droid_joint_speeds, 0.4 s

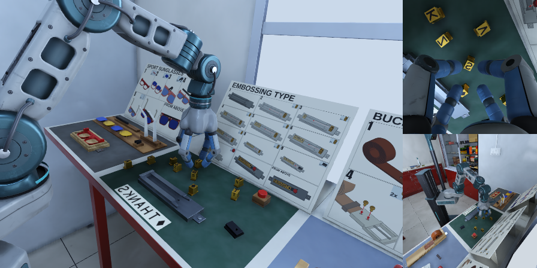R joints 18 34 27 93 0 60 74, 479 -375 72, -1 0 -100, -58 -82 0, 42, tips 0 -31 158, 30 0 157, 0 31 157, -31 0 157. Torso joints 537. Base. Camera -135 -365 401, 93 -3 -38, 0 -100 7

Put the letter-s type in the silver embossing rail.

[0.03, -0.05, 0.03, 0.04, -0.01, -0.06, -0.33, 0.81, 0.000, 0.015, 0.000, -0.012, 0.000, 0.000, 0.000, -0.013, 0.000, 0.013, 0.000, 0.000, 0.000, 0.000, 0.000, 0.000]
